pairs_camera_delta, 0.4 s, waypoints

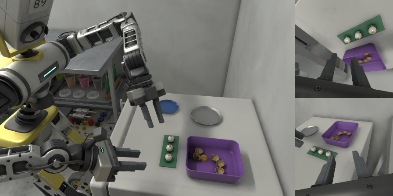R -25 164 610, 87 17 47, 35 46 -82, 38. L 27 77 743, 32 94 9, 84 -32 43, 30. Base. Camera 1467, -3 -83 -56

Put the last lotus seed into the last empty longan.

done
